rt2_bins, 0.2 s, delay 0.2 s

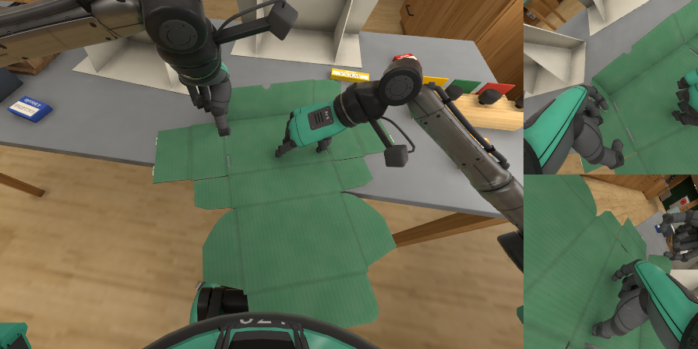R 445 -85 16, 22 3 -98, -14 99 0, 57, tips 15 -2 124, 15 95 125, 6 44 74, -10 41 66, -21 39 60. L 454 69 101, -24 -5 -97, -96 -16 24, 37, tips 15 -11 112, 15 -82 113, 6 -44 74, -10 -40 66, -21 -39 60. Base. Head 0 47. Camera 186 0 394, 47 0 -89, 0 -100 0

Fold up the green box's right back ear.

0 128 128 128 128 128 128 144 128 128 128 128 128 128 128 128 128 128 128 128 128 128 128 128 128 128 128 128 128 157 128 128 128 128 128 128 128 128 128 128 128 128 128 128 128 128 128 128 128 128
